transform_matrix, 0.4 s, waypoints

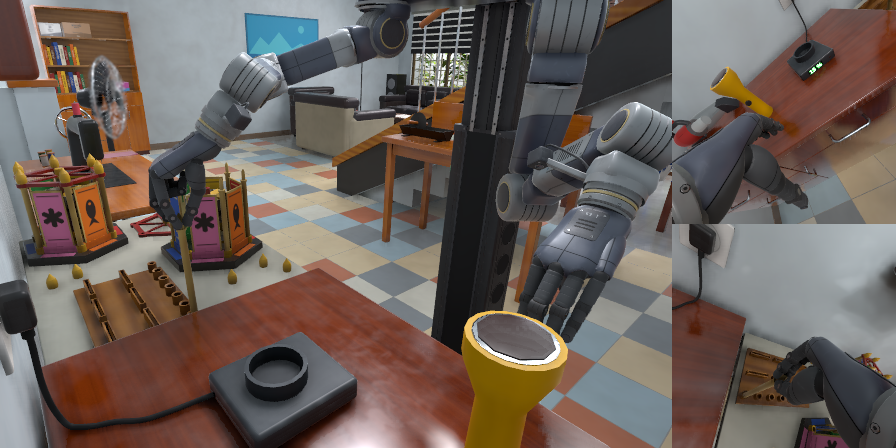R 637 -76 947, 3 -2 -100, 94 -34 4, 0, tips 15 40 124, 24 53 126, 6 55 125, -10 41 62, -21 39 57. L 350 380 893, 0 0 -100, -100 0 0, 96, tips 15 12 123, 21 -106 124, 4 -106 125, -13 -107 122, -28 -104 102. Base. Camera 829 547 1181, -59 -72 -37, -78 63 1
right matrix: 0.345 0.938 0.032 0.637 0.939 -0.344 -0.019 -0.076 -0.007 0.036 -0.999 0.947; gripper: 0.000; thumb: 0.015 0.040 0.124; index: 0.024 0.053 0.126; middle: 0.006 0.055 0.125; ring: -0.010 0.041 0.062; little: -0.021 0.039 0.057
left matrix: 0.000 -1.000 -0.003 0.350 -1.000 0.000 0.000 0.380 0.000 0.003 -1.000 0.893; gripper: 0.096; thumb: 0.015 0.012 0.123; index: 0.021 -0.106 0.124; middle: 0.004 -0.106 0.125; ring: -0.013 -0.107 0.122; little: -0.028 -0.104 0.102
base: 0.000 0.000 0.000

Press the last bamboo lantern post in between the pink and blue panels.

right matrix: 0.345 0.938 0.039 0.634 0.939 -0.344 -0.017 -0.112 -0.003 0.043 -0.999 0.977; thumb: 0.015 0.043 0.123; index: 0.023 0.051 0.125; middle: 0.006 0.053 0.125
left matrix: 0.000 -1.000 -0.002 0.351 -1.000 0.000 0.000 0.379 0.000 0.002 -1.000 0.893
